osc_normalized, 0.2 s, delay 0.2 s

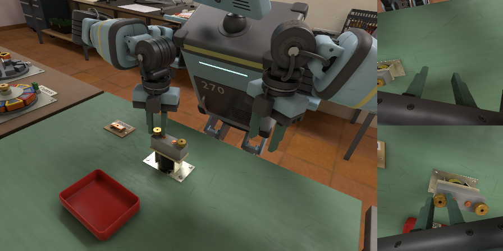R 442 -45 111, 2 2 -100, -46 89 1, 24. L 403 224 182, 0 0 -100, 37 93 0, 46. Base. Camera 855 302 502, -70 -42 -57, -55 83 6

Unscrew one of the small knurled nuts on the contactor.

[-0.001, 0.001, 0.000, -0.008, -0.004, 0.659, 0.70, 0.000, 0.000, 0.000, 0.000, 0.000, 0.000, 0.17, 0.000, 0.000, 0.000]
